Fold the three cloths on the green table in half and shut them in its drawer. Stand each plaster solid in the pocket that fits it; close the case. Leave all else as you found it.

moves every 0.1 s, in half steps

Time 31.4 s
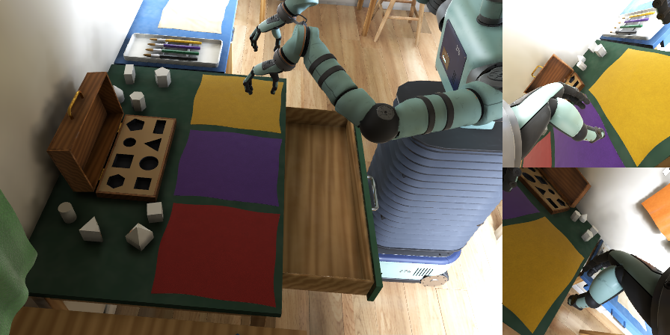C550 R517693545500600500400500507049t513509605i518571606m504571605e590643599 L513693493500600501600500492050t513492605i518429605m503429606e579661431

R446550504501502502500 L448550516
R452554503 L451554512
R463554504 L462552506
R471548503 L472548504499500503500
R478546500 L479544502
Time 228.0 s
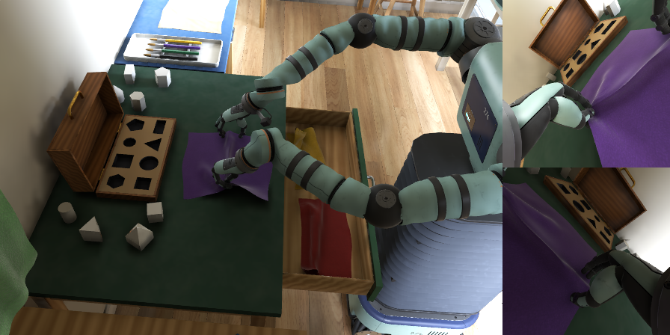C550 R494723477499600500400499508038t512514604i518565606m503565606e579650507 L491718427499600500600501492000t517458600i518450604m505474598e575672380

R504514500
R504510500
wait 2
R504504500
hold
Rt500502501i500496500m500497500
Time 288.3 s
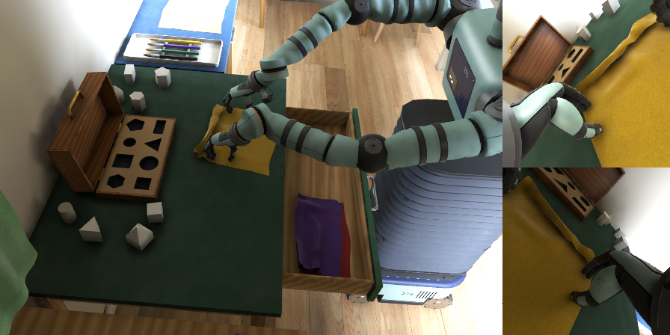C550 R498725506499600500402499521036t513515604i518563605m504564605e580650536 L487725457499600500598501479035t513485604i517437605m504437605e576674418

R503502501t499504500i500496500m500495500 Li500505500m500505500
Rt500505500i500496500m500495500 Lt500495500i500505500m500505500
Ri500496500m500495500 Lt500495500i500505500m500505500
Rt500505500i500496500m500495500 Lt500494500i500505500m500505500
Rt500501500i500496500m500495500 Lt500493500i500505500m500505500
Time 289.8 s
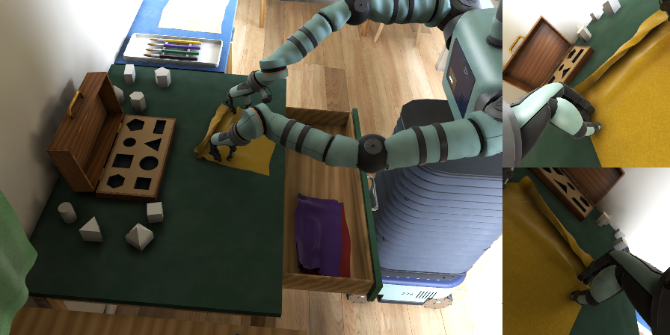C550 R497725506499600500402499521020t513516605i518547606m504550606e580650536 L487725457499600500598501479014t513481604i518451606m504459606e576674418

Rt500512498i500493497m500496498 Lt502475492i499520492m500506495
Rt502529491i498483491m500490495 Lt504461482i498528485m501511492
Rt505542481i498477485m501486493 Lt505464479i498526484m501512492
Rt506539479i497479486m501487494 Lt505470483i498523486m501509495
Ri497479487 Lt501508504i501496502m500496504
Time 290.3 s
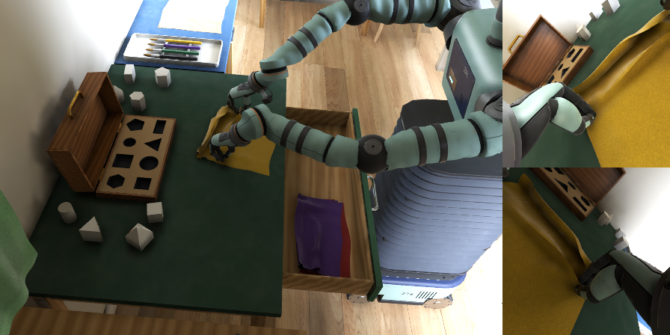C550 R498725506499600500402499521000t512528603i517537603m505543602e580650536 L487725457499600500598501479000t512464600i517462603m504465601e576675418

Rt506535479i497478486m499489495 Lt501504504i501499501m500497504
Rt506537478i497476484m501488494 Lt500501503
Rt506538478m501487494 Li500501500
Rt506539477i496476483m500486493 Lt500497501
R503498501i496476483 L504498500t500496500
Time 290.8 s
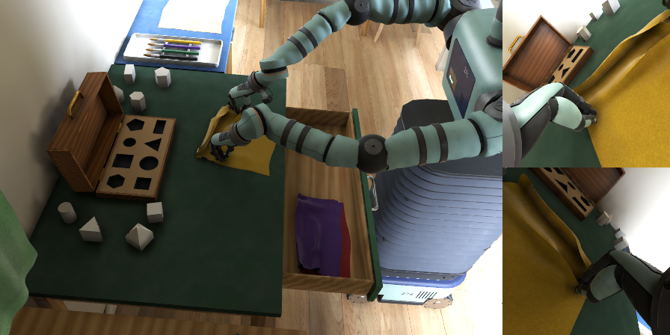C550 R498725506499600500402499521000t512527603i517536603m504541603e580650536 L487725457499600500598501479000t512468604i518459605m504463605e576674418

R503498501t507540476m500486493 Lt500495500
Lt500494500
Lt500493500
Rt508542475i496476483m501485492 Lt500492499
Lt502481492i498512495m500506497
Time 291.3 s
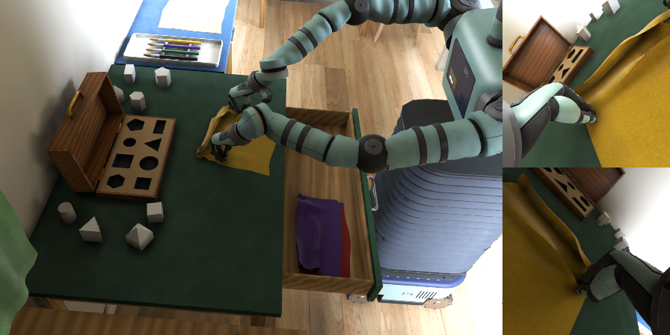C550 R498725506499600500402499521000t510527604i517535603m504540604e580650536 L487725457499600500598501479000t512466606i518459605m504461606e576674418

R503498501 L502498499t505464481i496523487m501512493
R503490501t510543474 L502490499t508454468i494530479m502516489
R504482500m502484490 L503482501t508458471i495528481
R504474500m502483490 L504474500
R506472500 L504472500m502514490
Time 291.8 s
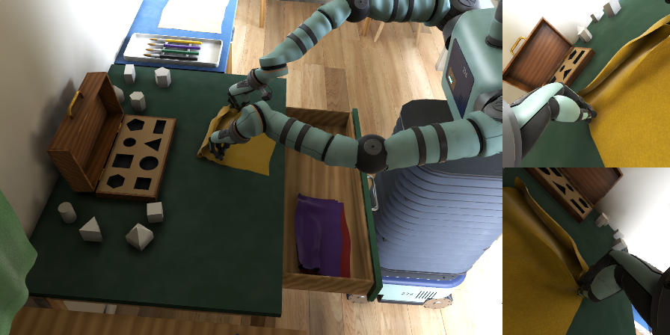C550 R497722506499600500402499521000t506528603i517532601m503541606e580647536 L487722457500600500598501479000t511457603i518462604m503463605e576673417

R506474500 L504474500t508463473
R503478503 L504478499t501507501i500496501m500495500
R503486503
Ri497482486m502481488 L504494500
Lt503486493i498512494m501504497
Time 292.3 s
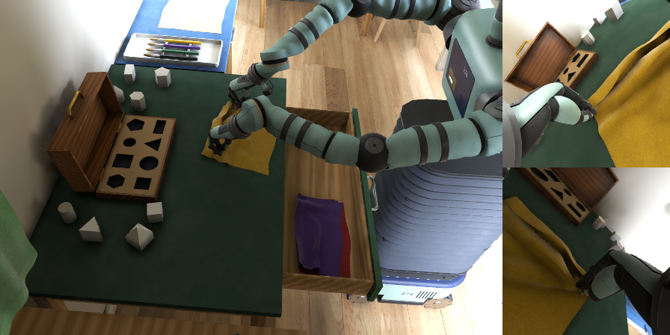C550 R498718506499600500402499521000t506531603i516530601m503542607e580644537 L487718457499600500598501479000t512459603i519458605m503460604e576672417

Lt504476485i497520490m501508495
Lt503484491i499514494m500505498
Lt502492495i501506498m500502499
L505498502t501496496i502503499m499500500
L507500506500502500500t500510500i503492503m499491502
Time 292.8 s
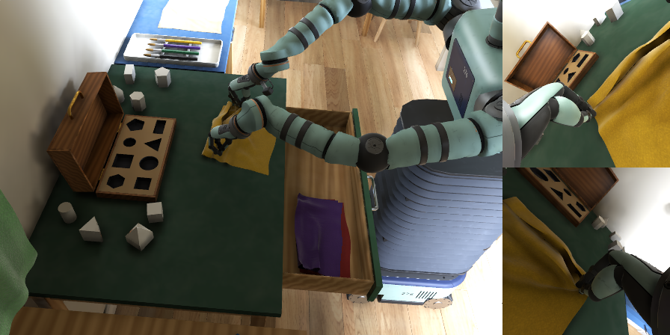C550 R498718506499600500402499521000t506531603i516530601m503542607e580644537 L487718457499600500598501479000t511458601i518460605m503460604e576672417

L509502507t499525501i503478503m499478503
L509502507500504500500t498530502i503476503m499476503
L507500506t500524501i502480500m500483500
L505498502t501512501i500487499m501492499
Li498493498
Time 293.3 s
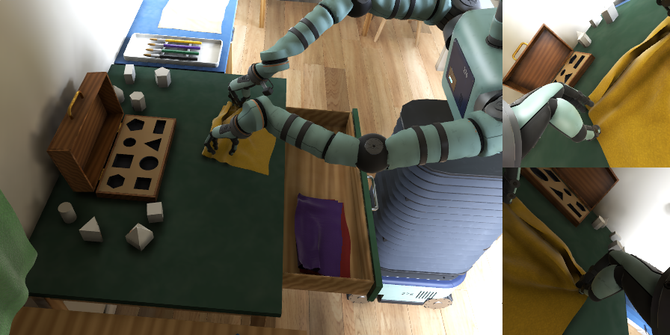C550 R498718506499600500402499521000t506531603i516530601m503542607e580644537 L488720459500600500597500476037t510486603i521437608m502436606e576673417

Lt501501501i498497498m501498500
Lt501499501i498500499
hold
hold
Lt501499500i499501499m501501499
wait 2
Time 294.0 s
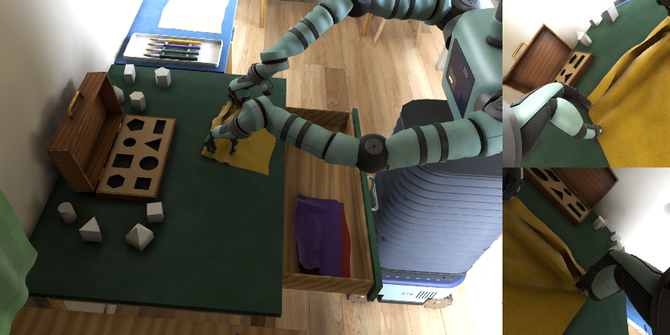C550 R498718506499600500402499521000t506531603i516530600m503542607e580644537 L488720458500600500597501476038t512486604i518436605m503436605e576673417

L504506500
L504514500
L504516500
L504516500
L504514500
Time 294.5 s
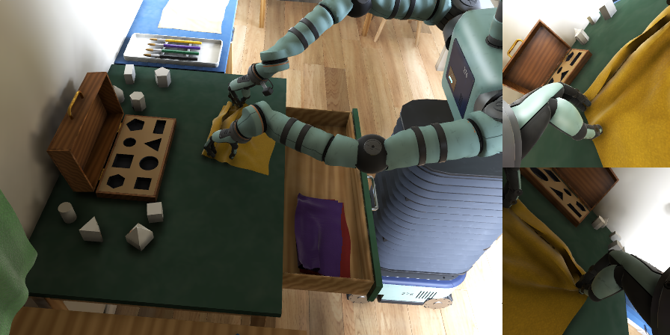C550 R498718506499600500402499521000t506531603i516530600m503542607e580644537 L488724459500600500597501476038t512486604i518435605m504436605e576674418

L506510500
L506504500
hold
hold
Lt501501501m500500501
Lt500496500i500505500m500504500
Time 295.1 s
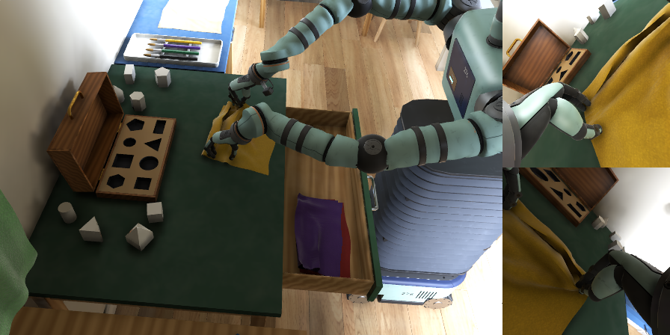C550 R498718506499600500402499521000t506531603i516530600m503542607e580645537 L488725459499600500597501476038t512485604i518435605m503436605e576675419

hold
Li500505500m500505500
Lt500496500i500505500m500505500
Lm500505500
Lt501495500i500506500m500505500
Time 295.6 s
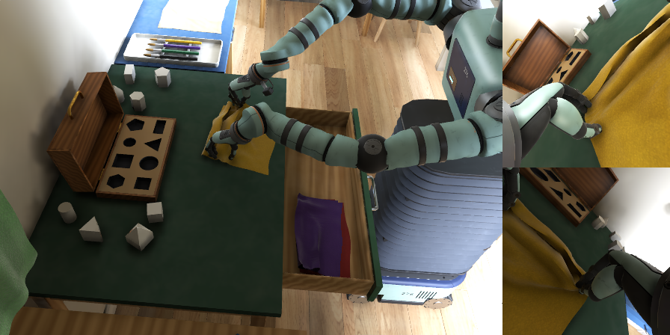C550 R498718506499600500402499521000t506531603i516530600m503542607e580645537 L488725459499600500597501476032t512484604i518438606m503441605e576675419

Li500501500m500505500
Lt501495500m500505500
Lt500495500m500505500
Lm500506500
Lt500495500m500505500
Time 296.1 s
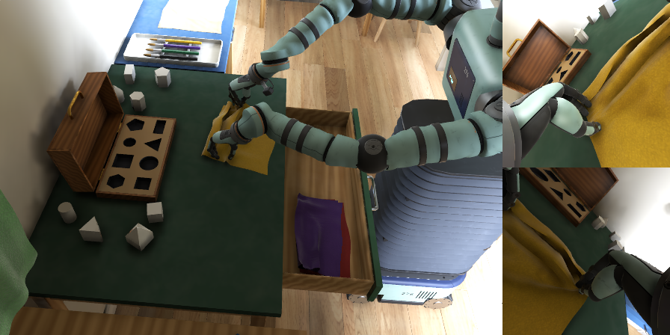C550 R498718506499600500402499521000t506531603i516530600m503542607e580645537 L488725459499600500597501476026t512481605i518438606m503448606e576675419

Lt500494500m500506500
Lt500496500
Lt500498499
Lt502482495i499512497m500506497
Lt504466486i499522493m501512494
L506504498500500500500t506458476i499529487m501516491
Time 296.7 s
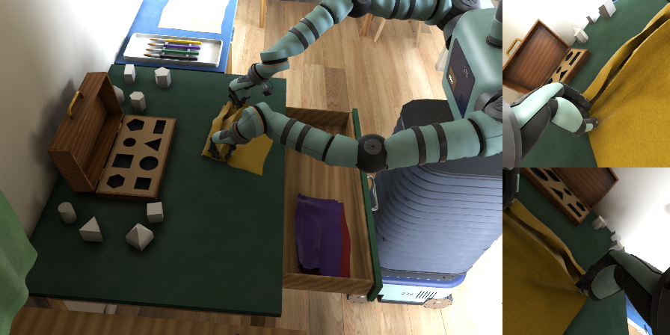C550 R498718506499600500402499521000t506531603i516530600m503542607e580645537 L488725459499600500597501476004t514468602i517448604m504454604e576675419

Lt504469481i500522490
Lm501511495
Lt503474483
Lt504473483i501521490
Lt504473482i501522489m502508496
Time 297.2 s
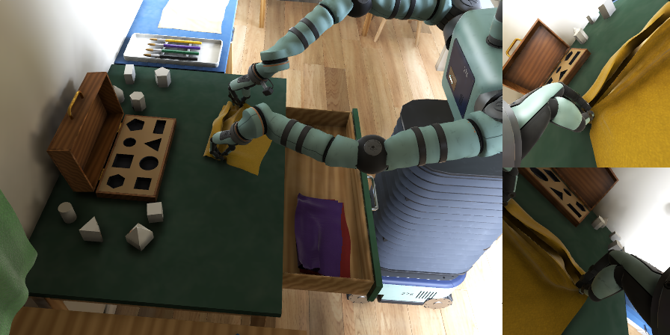C550 R498718506499600500402499521000t506531603i516530600m503542607e580645537 L488725459499600500597501476000t514461600i515450603m502461602e577675418

Lt504473482i501523489m502509496
Lt504472481i500525488m502509496
hold
Lm501508496
Lt503471480i499526487
hold
Lm501507495
Lt503470479i499527486m501508495
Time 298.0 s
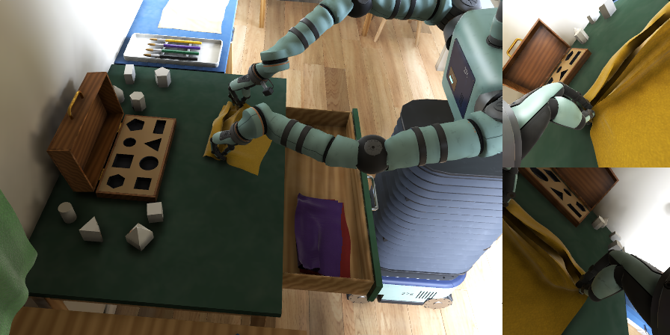C550 R498718506499600500402499521000t506531603i516530600m503542607e580645537 L488725458499600500597501476000t516460601i517450605m504466601e577675418

hold
hold
Li499528485
Lt503470478
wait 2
L505492502
L505484502
L504476500
L504470500t503470478
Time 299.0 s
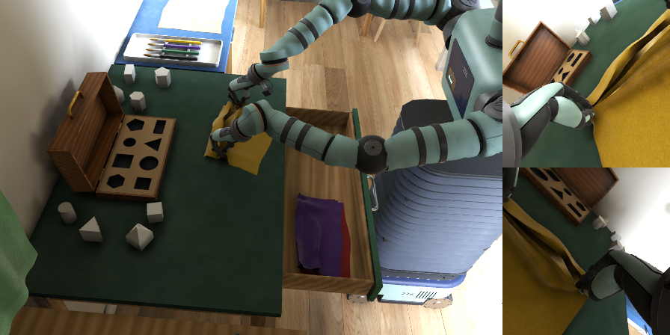C550 R497718506499600500402499521000t506531603i516530600m503542607e580645537 L488722459499600500597501476000t516460601i517450605m504468601e576674417

L504470500
L504476500m501506496
L504484500
hold
hold
Lt503469478
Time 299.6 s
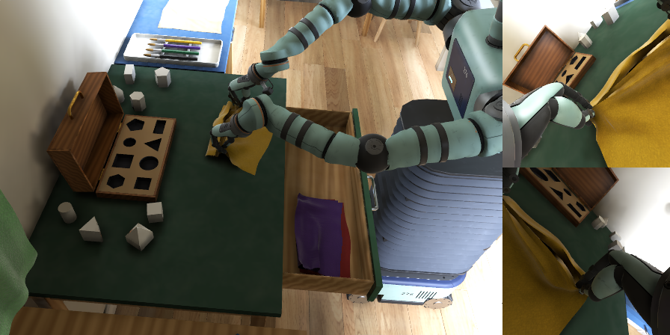C550 R498718506499600500402499521000t506531603i516530600m503542607e580644537 L488718459499600500597501476000t516459601i517450605m504469601e576672417

R504494500 L504494500
R504484500 L504484500500498500500
R505472502 L506472500i499529484
R505456502500498500500 L507456502500496500500m501506496
R505444502499496498500 L509442501500494500500
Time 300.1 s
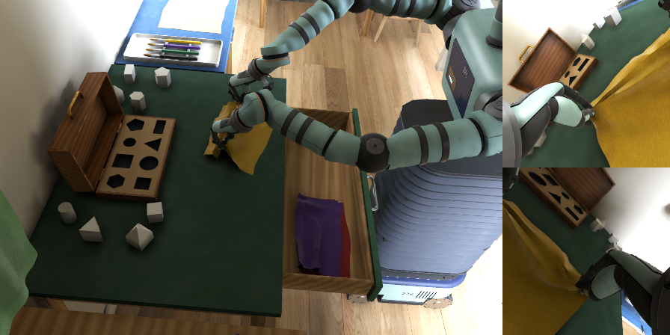C550 R498713506499600501402499520000t506531603i516530600m503542607e581641538 L488713459499600500598501478000t516459601i517449605m504469600e576670416

R507436506499494498500 L511436502500492500500i499530484
R507434506499494498500 L512434504499490498500
R505432509500492500500 L515434505499490498500e494464502
R504434511500490500500 L519434505500492500500
R507440512500490500500 L522438507500492500500
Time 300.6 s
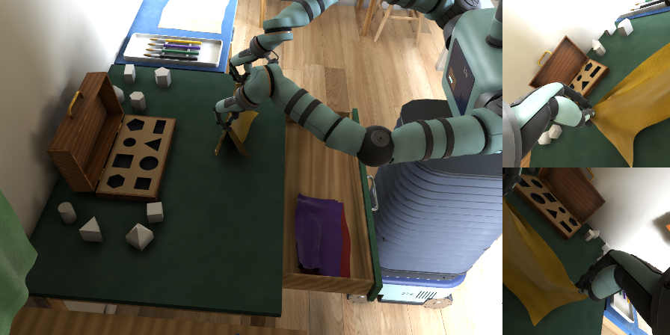C550 R498695508500600500401500513000t506531603i516530600m503542607e583630543 L491696460500600500599500486000t516459601i517449605m505471600e574662413

R507446512500492500500 L522446507500492500500
R504458511500494500500 L518458508500494500500
R503472507 L512472504500496500500t503469477
R504486505 L507484502
hold
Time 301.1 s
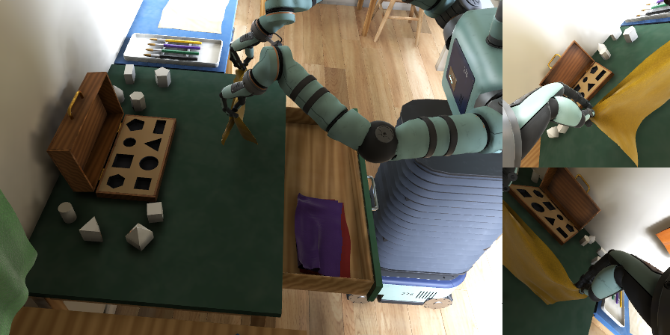C550 R499686510500600500400500509000t506531603i516530600m503542607e585625547 L494686461500600500600500491000t516459601i517449606m505471600e574658412

L504496500
hold
hold
hold
hold
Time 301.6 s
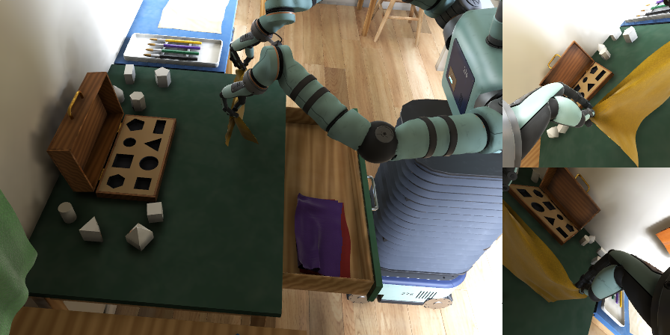C550 R499686510500600500400500509000t506531603i516530600m503542607e585625547 L495686461500600500600500491000t516459601i517449606m505471600e574658412

hold
hold
Ri497483487
hold
hold
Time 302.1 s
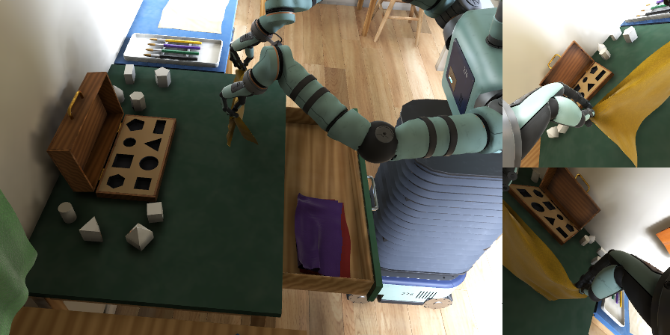C550 R499686510500600500400500509000t506531603i516530600m503542607e585625547 L494686461500600500600500491000t516459601i517449606m505471600e574658412

hold
hold
hold
hold
hold
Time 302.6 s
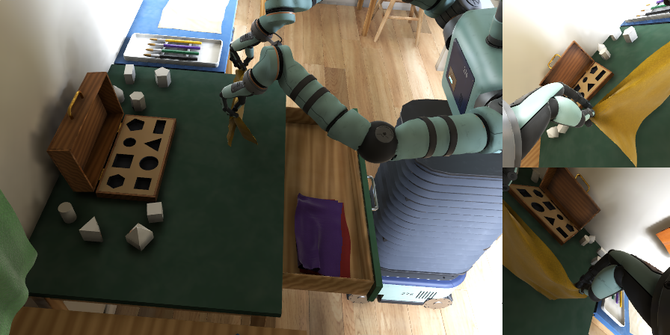C550 R499686510500600500400500509000t506531603i516530600m503542607e585625547 L494686461500600500600500491000t516459601i517449606m505471600e574658412

hold
hold
hold
hold
hold
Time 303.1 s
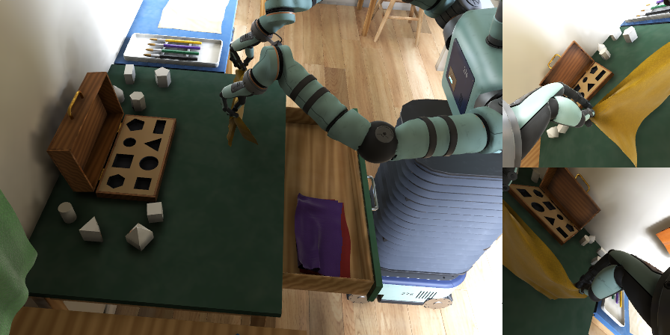C550 R499686510500600500400500509000t506531603i516530600m503542607e585625547 L494686461500600500600500491000t516459601i517449606m505471600e574658412

B494500500
B481500500
B466500500
R517484500499498503500 B455500500
B451500500
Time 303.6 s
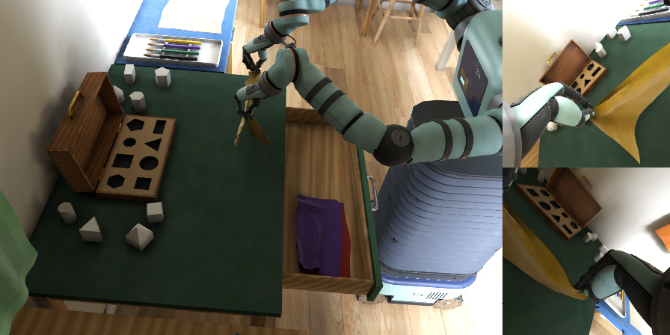C550 R511686509500600500400500508000t506531603i516530600m503542607e599624547 L507687460500600500600500491000t516458601i517449606m505471600e588658410

B455500500
R496506501 B466500501
L487510501499498498500 B482500501
hold
hold
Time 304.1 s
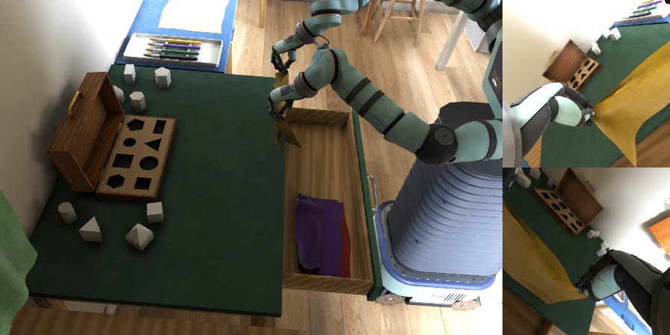C550 R528686508500600500400500508000t506531603i516530600m503542607e613627545 L524686459500600500600500492000t516458601i517449606m505471600e603658411

hold
L511488500
hold
hold
hold
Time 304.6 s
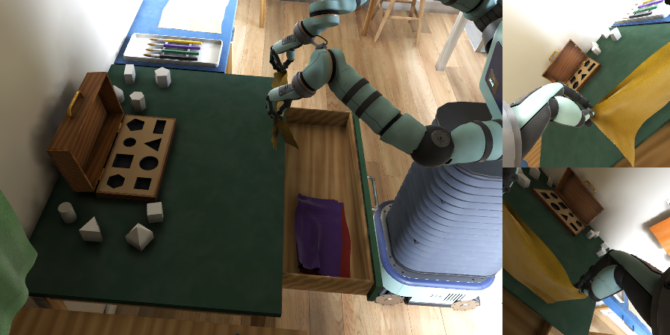C550 R528685508499600500400499508000t506531603i516530600m503542607e613625545 L523686459500600500600500492000t516458601i517449606m505471600e603658410

hold
hold
hold
hold
R516496502 L517496500
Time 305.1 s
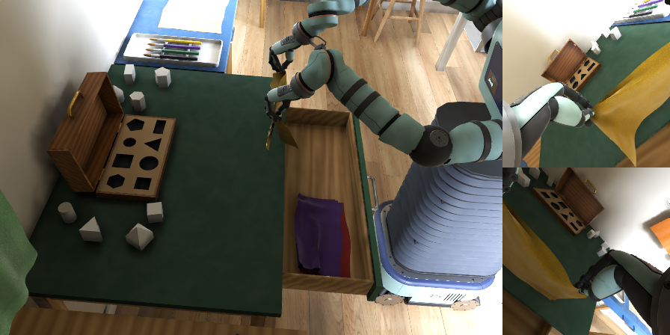C550 R527686508500600500400500508000t506531603i516530600m503542607e613625545 L523686459500600500600500492000t516458601i517449606m505471600e603658410

R527498503 L529498502
R539496502499500498500 L544498502499500498500
R555498503499498496500 L558498501
R568498504500498496500 L574498504500498496500
R577500505 L584498502
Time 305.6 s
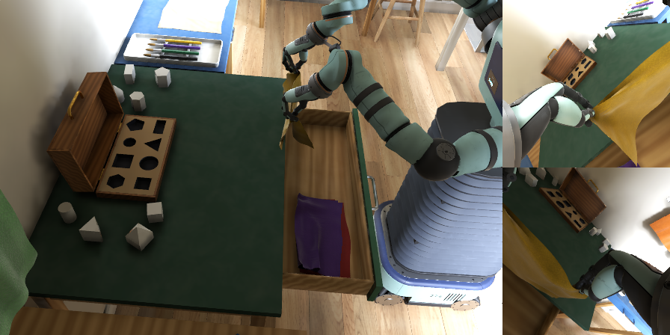C550 R539686509501600500400501507000t506531603i516530600m503542607e617617552 L536687460501600500600499493000t516458601i517449606m505471600e605661401

R581500503500500496500 L586498501500500496500
R582502503500500494500 L588500501500500494500
R584502500500498494500 L588502501499498492500
R585502498500498494500 L587502499499498492500
R585502498500500489500 L587502497499500492500
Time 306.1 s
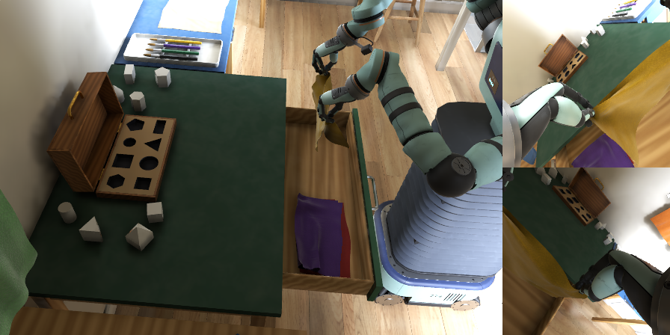C550 R561687509505600499400505506000t506532603i516530600m503542607e625608560 L560687460505600500600495494000t516458601i517449606m505471600e609659391

R585504498499500487500 L586504495499500487500
R586506495499500487500 L586504495499500487500
R585506493500500489500 L586504495499500487500
R585508493499500487500e514484503 L585506493499500487500
R581510494499500487500 L581510494498500488500
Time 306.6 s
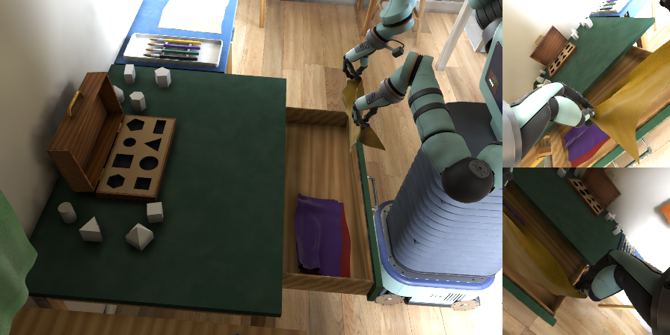C550 R585690508515599499401515506000t506532603i516530600m503543607e631603564 L583690458514599500599486494000t516458601i517449606m505471600e612654384

R575512495500500489500 L575512495498500488500
R567512496500500489500 L567512496499500487500
R561516496500500489500 L561516498500500489500e502502495
R554522496499500492500 L555522498499500492500e500510496
R536530499500500494500 L536530499499500492500e500520500
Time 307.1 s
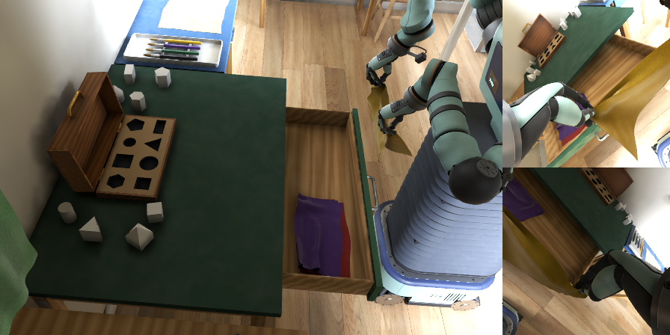C550 R603695507523597499403523506000t506532603i516530600m503543607e632602564 L601695457523597499597477494000t516458601i517449606m505471600e613652382

R517538500500500494500 L517536500
R504540500 L504540500499500496500
R496540501 L498540501
R492540501 L492538501
R485538501 L484538502
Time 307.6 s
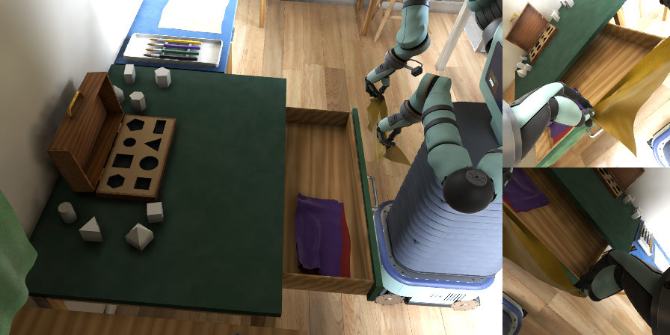C550 R604706507526596499404526506000t506532603i516530600m503543607e625609561 L602706457526596498596474494000t516458601i517449606m505471600e614660382

R471532503 L473532502
R461526504 L462526502
R456518504 L456518504e502534506
R456512504 L456512504
R465506503 L465506503
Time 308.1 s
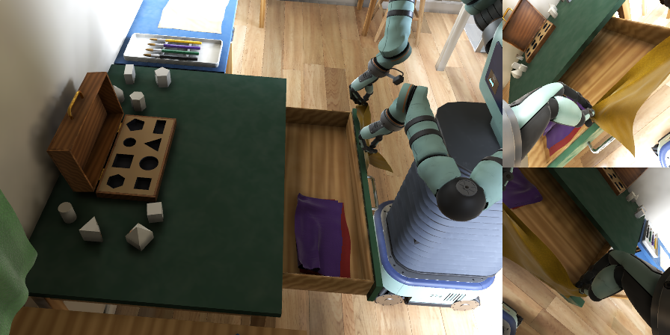C550 R593714507526596499404526505000t506532603i516530600m503543607e621615560 L591714458527596498596473494000t516458601i517449606m505471600e614669383

R477500502 L477500502
R490498502 L490496502501500502500
L498496501
hold
hold
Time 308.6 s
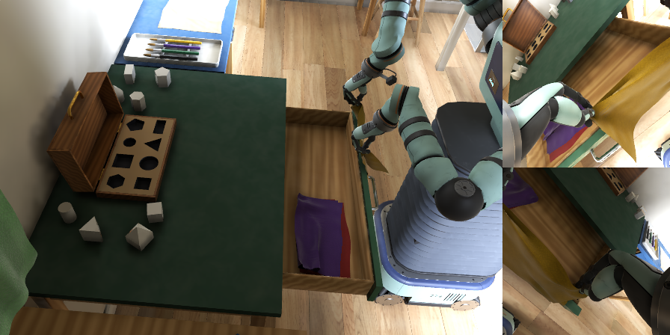C550 R589714508526597499404526506000t506532603i516530600m503543607e620616560 L588714458526597498596474494000t516458601i517449606m505471600e614670384

hold
hold
L501498502
hold
hold
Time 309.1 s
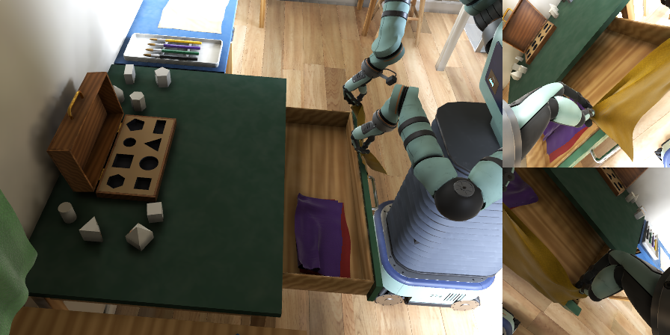C550 R589714508526597499404526506000t506532603i516530600m503543607e620616560 L587714458526597498596474494000t516458601i517449606m505471600e614670384

hold
hold
R494504500 L494504500
R484514502 L483514500501500502500
R474526504501500502500 L473524502
R465532503 L465532503
